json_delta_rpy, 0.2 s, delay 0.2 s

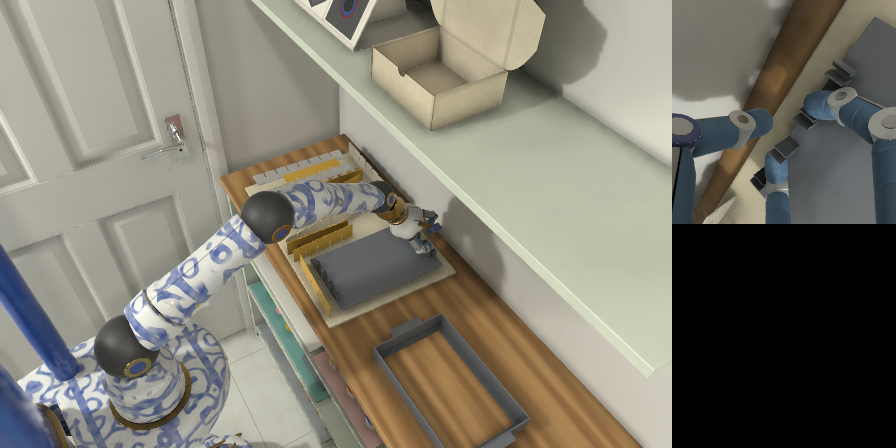R 802 0 56, 58 -8 -81, -80 15 -58, 34, tips 0 -17 141, 27 8 145, -28 9 145. Base. Camera 41 -672 1126, 41 56 -72, 80 -60 -1

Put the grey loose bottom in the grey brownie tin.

{"arm": {"position": {"x": -4.7, "y": 0.5, "z": 20.1}, "rotation": {"roll": -0.2, "pitch": -1.9, "yaw": 0.0}, "grip": 0.13}}
